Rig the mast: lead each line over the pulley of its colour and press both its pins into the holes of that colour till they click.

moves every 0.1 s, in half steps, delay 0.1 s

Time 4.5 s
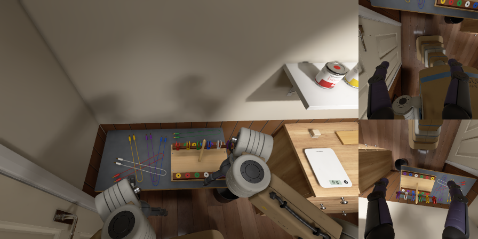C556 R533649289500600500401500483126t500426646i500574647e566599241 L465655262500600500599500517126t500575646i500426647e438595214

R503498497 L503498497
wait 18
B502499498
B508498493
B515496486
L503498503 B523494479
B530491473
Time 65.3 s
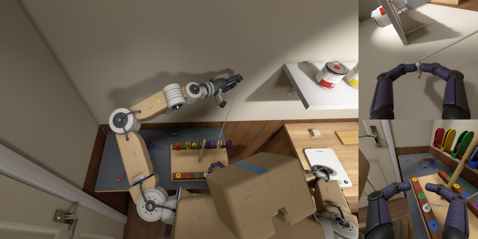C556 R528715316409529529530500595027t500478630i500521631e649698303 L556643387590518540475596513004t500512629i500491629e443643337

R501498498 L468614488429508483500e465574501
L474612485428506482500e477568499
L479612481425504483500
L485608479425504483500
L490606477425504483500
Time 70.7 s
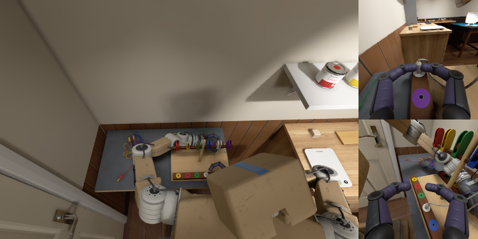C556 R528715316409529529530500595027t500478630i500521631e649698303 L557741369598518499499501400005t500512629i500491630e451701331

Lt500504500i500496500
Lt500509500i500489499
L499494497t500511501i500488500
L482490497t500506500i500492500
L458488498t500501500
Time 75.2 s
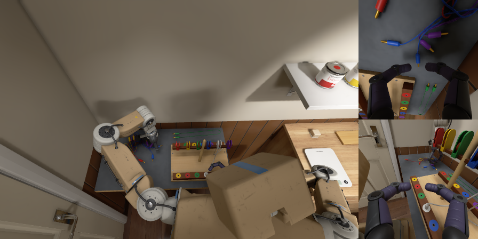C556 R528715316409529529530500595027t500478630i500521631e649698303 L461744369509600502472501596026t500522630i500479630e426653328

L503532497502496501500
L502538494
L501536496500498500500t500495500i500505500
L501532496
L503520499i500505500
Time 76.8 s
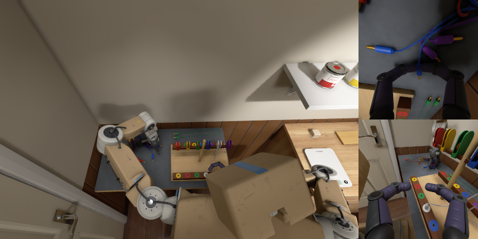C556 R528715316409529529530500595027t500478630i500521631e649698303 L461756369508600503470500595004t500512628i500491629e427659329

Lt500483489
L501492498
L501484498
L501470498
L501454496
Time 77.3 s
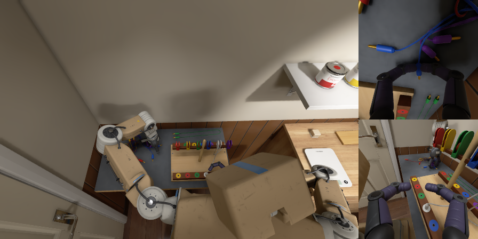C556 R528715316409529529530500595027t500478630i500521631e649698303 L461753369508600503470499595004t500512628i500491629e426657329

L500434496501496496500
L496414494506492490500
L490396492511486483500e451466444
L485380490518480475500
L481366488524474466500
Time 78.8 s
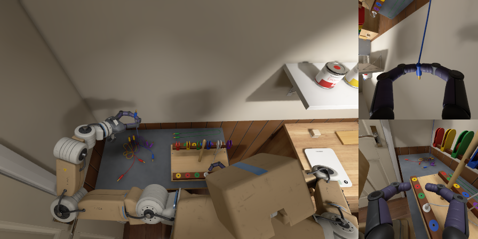C556 R528716316409529529530500595027t500478630i500521631e649698303 L446658363561535572422509562004t500512628i500491629e401673275

L486358492521494468500e500488515
L491360494519496469500e498474521
L498360495515500472500e499460530
L500358496513500473500
L501360496508500473500
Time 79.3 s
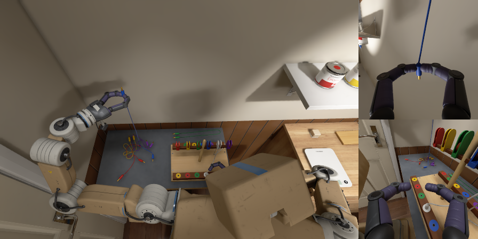C556 R528715316409529529530500595027t500478630i500521631e649698303 L444622363564507576424520562004t500512628i500491629e401664282

L501360498503502471500
L501360498500506468500
L503374499496508466500
L503388497492510465500
L501406496491512464500
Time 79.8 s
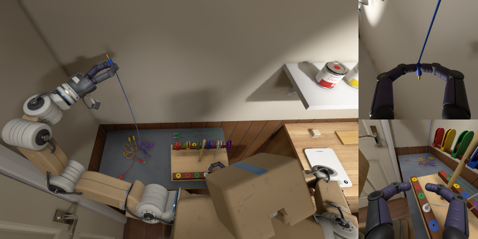C556 R528716316409529529530500595027t500478630i500521631e649698303 L444586363569488572439544566004t500512628i500491629e405645292

L501424496489514463500
L501444498486516464500
L501462498483516467500
L501478498485514477500
hold
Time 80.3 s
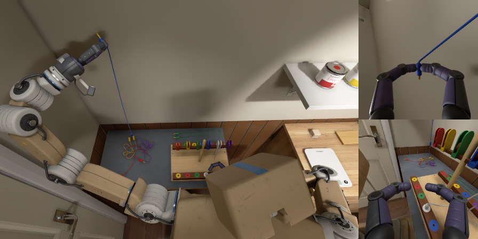C556 R528716316409529529530500595027t500478630i500521631e649698303 L444576363573479565461565565004t500512628i500491629e408638295

L501496496499502497500
hold
hold
hold
hold
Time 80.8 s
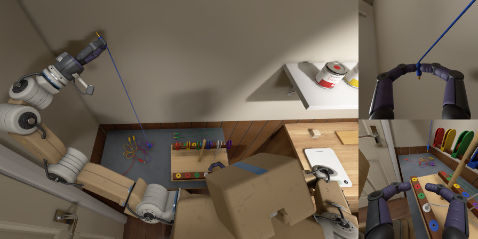C556 R528715316409529529530500595027t500478630i500521631e649698303 L444575363573478564463566565004t500512628i500491629e408638296

L506498496
hold
hold
hold
hold
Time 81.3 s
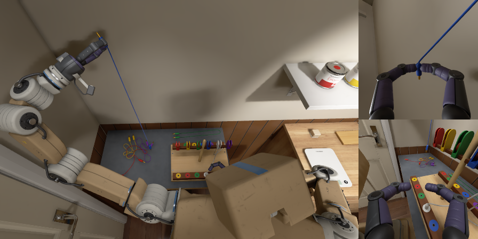C556 R528715316409529529530500595027t500478630i500521631e649698303 L444576363573478564463566565004t500512628i500491629e408639296

hold
hold
hold
hold
hold
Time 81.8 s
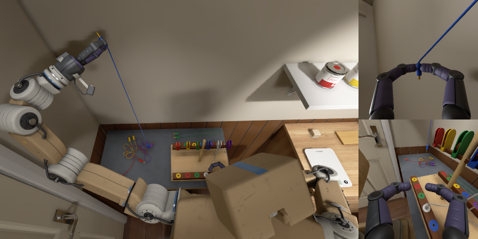C556 R528715316409529529530500595027t500478630i500521631e649698303 L444576363573478564463566565004t500512628i500491629e408638296

hold
hold
hold
hold
hold
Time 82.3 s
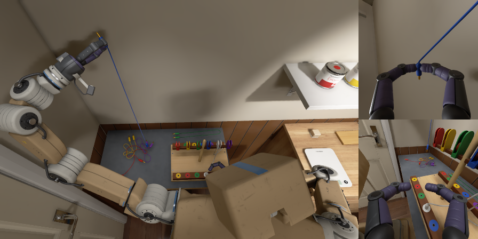C556 R528715316409529529530500595027t500478630i500521631e649698303 L444576363573478564463566565004t500512628i500491629e408638296

hold
hold
hold
hold
hold
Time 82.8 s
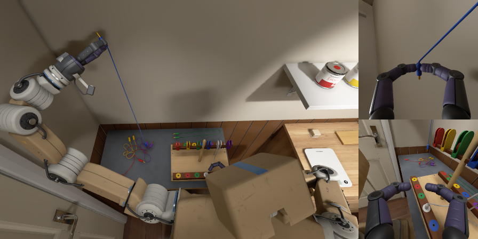C556 R528715316409529529530500595027t500478630i500521631e649698303 L444576363573478564463566565004t500512628i500491629e408638296

Lt500484490i500527479
hold
hold
hold
hold
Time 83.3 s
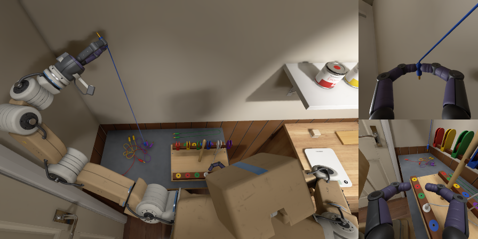C556 R528715316409529529530500595027t500478630i500521631e649698303 L444576363573478564463566565004t500512629i500491629e408638296

hold
hold
hold
hold
hold
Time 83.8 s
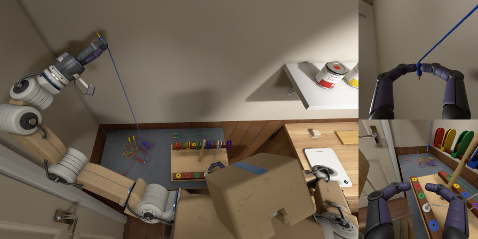C556 R528715316409529529530500595027t500478630i500521631e649698303 L444576363573478564463566565004t500512629i500491629e408638296

hold
hold
hold
hold
hold
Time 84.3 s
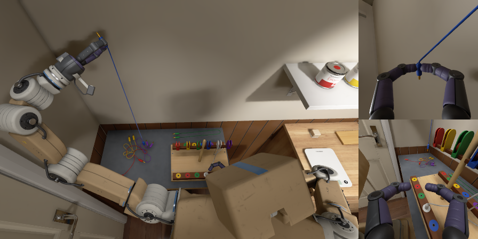C556 R528715316409529529530500595027t500478630i500521631e649698303 L444576363573478564463566565004t500512629i500491629e408638296

hold
hold
hold
hold
hold
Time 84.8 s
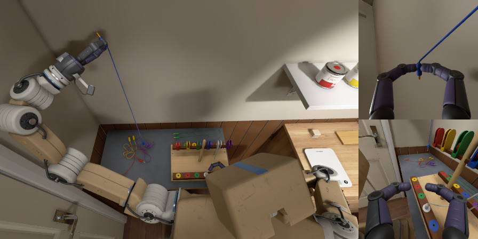C556 R528715316409529529530500595027t500478630i500521631e649698303 L444576363573478564463566565004t500512629i500491629e408638296

hold
hold
hold
hold
hold
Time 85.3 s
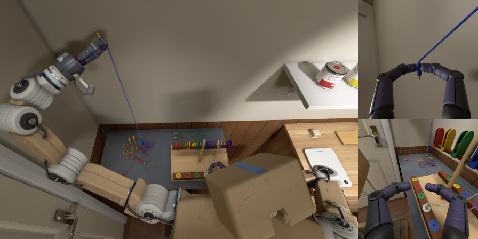C556 R528715316409529529530500595027t500478630i500521631e649698303 L444576363573478564463566565004t500512629i500491629e408638296

hold
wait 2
L510496491498504499500
L519496484496508499500
L537496472494512500500
L552496460494516504500
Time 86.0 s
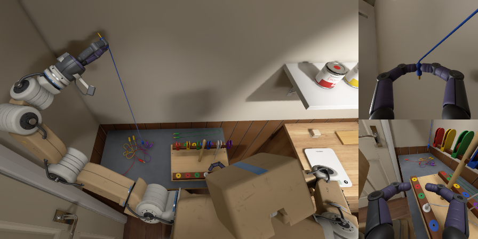C556 R528715316409529529530500595027t500478630i500521631e649698303 L446576361575479562465568565004t500512629i500491629e408638296

L564496452493520508500
L573496445492524510500
L579496443492526510500
L576496444490526509500
L576496444487526510500e513476505
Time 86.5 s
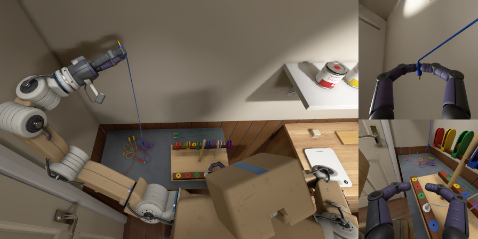C556 R528715316409529529530500595027t500478630i500521631e649698303 L463575348587488548473570566004t500512629i500491629e411634298

L577496442486526509500
L577496442486526509500
L576496444485526511500e520470508
L578494445484526513500e525466508
L579496443484524513500
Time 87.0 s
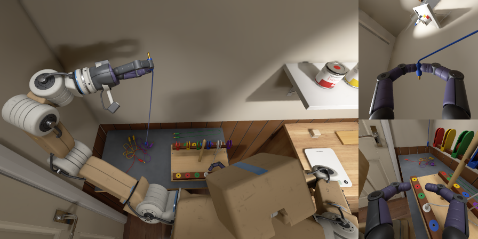C556 R528716316409529529530500595027t500478630i500521631e649698303 L483575334596502528481577561004t500512629i500491629e415627299

L576496444484524513500
L573496447486524514500
L564494452487520512500
L554496461486516509500
L534496473488512504500
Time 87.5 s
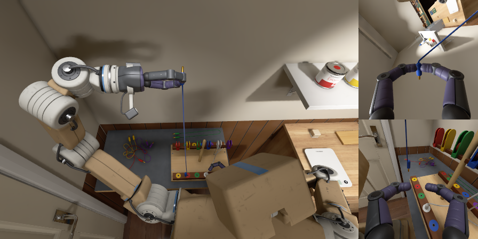C556 R528716316409529529530500595027t500478630i500521631e649698303 L501575321598515508483583553004t500512629i500491629e424618303

L519498484493508502500
hold
hold
L503496497500500500500
hold
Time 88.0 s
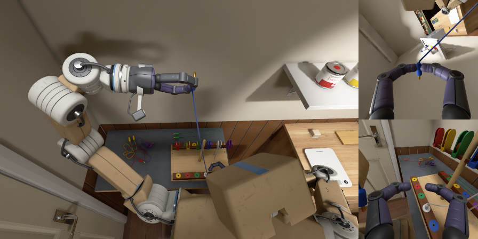C556 R528716316409529529530500595027t500478630i500521631e649698303 L504575318599517503484585550004t500512629i500491629e425617305

hold
hold
hold
hold
hold
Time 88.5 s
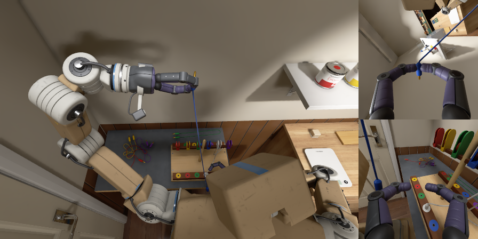C556 R528716316409529529530500595027t500478630i500521631e649698303 L504575319599517503484585550004t500512629i500491629e425617305

hold
hold
hold
hold
hold
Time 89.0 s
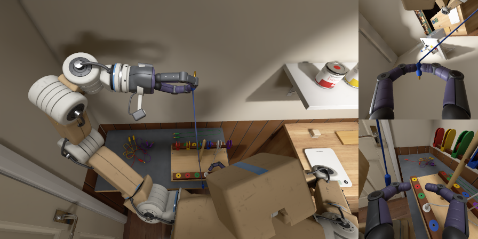C556 R528716316409529529530500595027t500478630i500521631e649698303 L504575319599517503484585550004t500512629i500491629e425617305

hold
hold
hold
hold
hold
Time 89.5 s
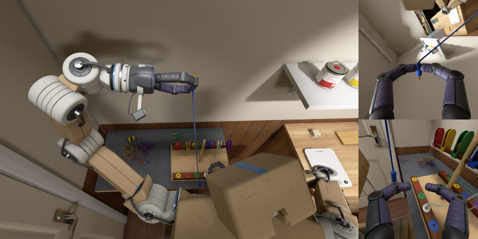C556 R528716316409529529530500595027t500478630i500521631e649698303 L504575319599517503484585550004t500512629i500491629e425617305

hold
hold
hold
hold
hold
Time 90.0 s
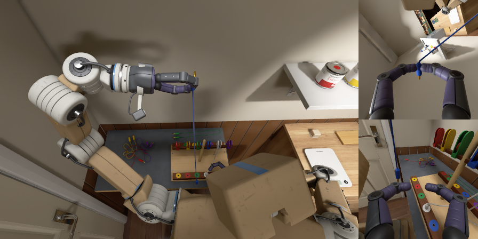C556 R528715316409529529530500595027t500478630i500521631e649698303 L504575319599517503484585550004t500512629i500491629e425617305

hold
hold
hold
hold
hold
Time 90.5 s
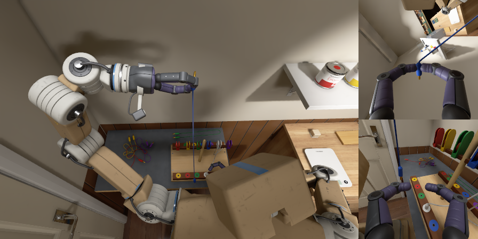C556 R528716316409529529530500595027t500478630i500521631e649698303 L504575319599517503484585550004t500512629i500491629e425617305

hold
hold
hold
R482498497
R461500495
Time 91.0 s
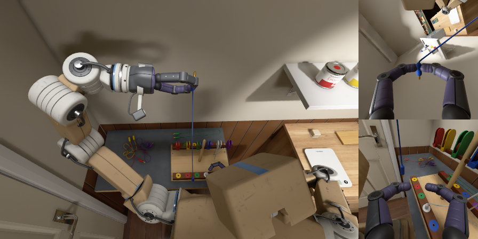C556 R528716316409529529530500595027t500478630i500521631e648698304 L504575319599517503484585550004t500512629i500491629e425617305

R444500495
R438500495
R433500495
R435500496e432510520
R448500495502500501500e442506516 L504498495
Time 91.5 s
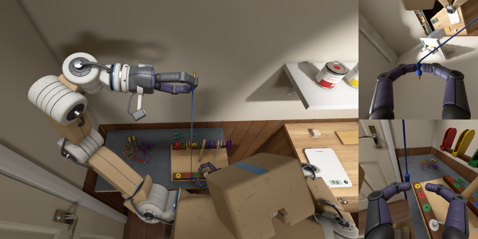C556 R510716315409529529530500595027t500478630i500521631e631703309 L504575319598517503484585550004t500512629i500491629e425617305

R463500496e460504510
R482500497e477504504
R494496498e491500501
Re497500501
hold
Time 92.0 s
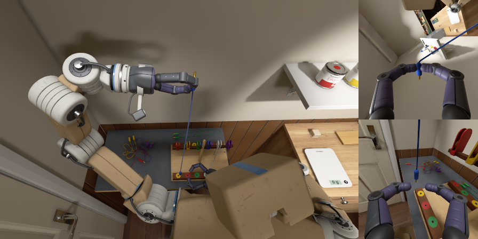C556 R505716315409529529530500595027t500478630i500521631e625704310 L504575318598517503484585550004t500512629i500491629e425617305

L501498496
hold
R503498497
hold
hold
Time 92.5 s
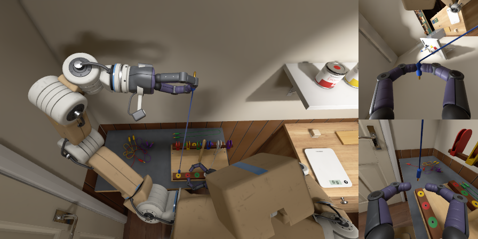C556 R505716315409529529530500595027t500478630i500521631e625704310 L504575318599517503484585550004t500512629i500491629e425617304

hold
hold
hold
hold
hold
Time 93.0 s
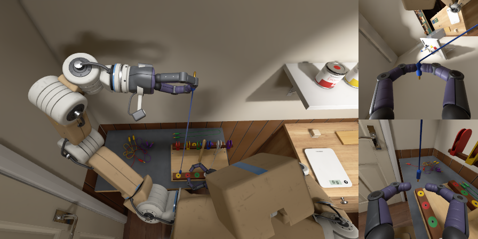C556 R505716315409529529530500595027t500478630i500521631e625704310 L504575318599517503484585550004t500512629i500491629e425617304

hold
hold
hold
hold
hold
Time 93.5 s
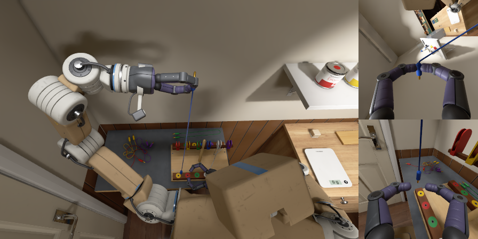C556 R505716315409529529530500595027t500478630i500521631e625704310 L504575318599517503484585550004t500512629i500491629e425617304

hold
hold
hold
hold
hold
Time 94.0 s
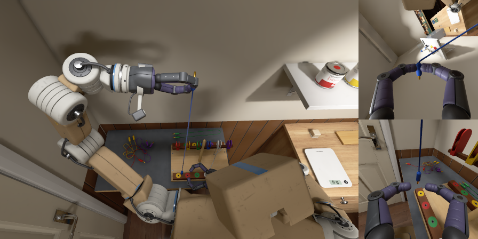C556 R505716315409529529530500595027t500478630i500521631e625704310 L504575318599517503484585550004t500512629i500491629e425617304

hold
hold
hold
hold
hold
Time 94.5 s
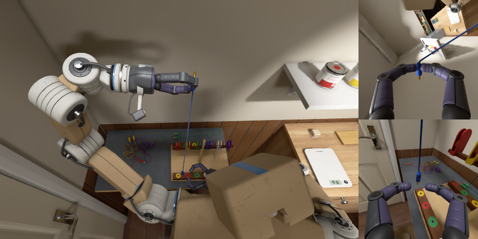C556 R505716315409529529530500595027t500478630i500521631e625704310 L504575318599517503484585550004t500512629i500491629e425617304

hold
hold
hold
hold
hold
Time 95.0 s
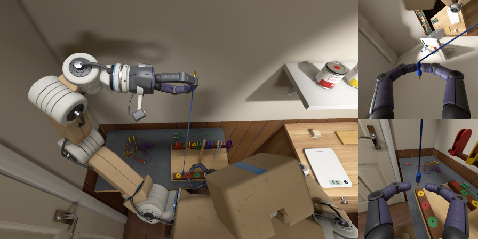C556 R505716315409529529530500595027t500478630i500521631e625704310 L504575318599517503484585550004t500512629i500491629e425617304

hold
hold
hold
R486498503
R471496508
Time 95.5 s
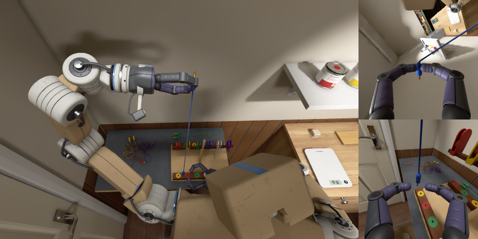C556 R505716315409529529530500595027t500478630i500521631e624704310 L504575318598517503484585550004t500512629i500491629e425617304

R468496509
R474496505499500497500
R487496501
R497496501500500500500
R503498499
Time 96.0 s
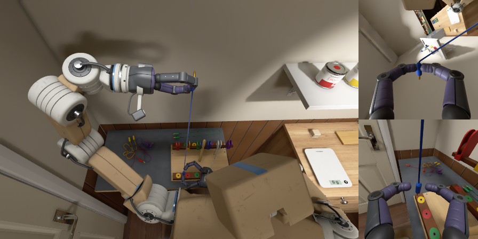C556 R498716317409530528530500595027t500478630i500521631e619703312 L504575318599517503484585550004t500512629i500491629e425617304

hold
R501498496
hold
hold
Rt500504500i500495500
